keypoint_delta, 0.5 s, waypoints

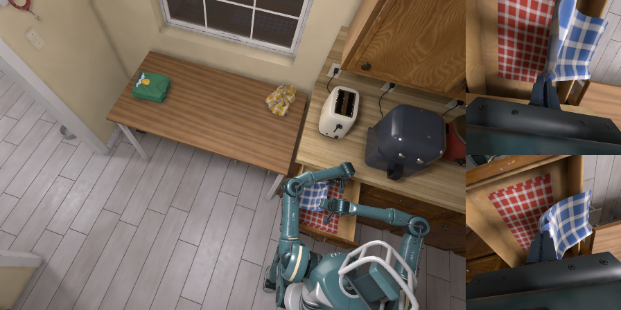R 519 1322 313, 1 97 22, -94 -7 34, 4. L 562 1328 444, -7 100 -2, -94 -6 33, 4. Base. Camera 2278, 2 91 42, 100 -2 0

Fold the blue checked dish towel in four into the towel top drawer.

R531539495494502500486499503 L532540494495499502486500506 B500500500
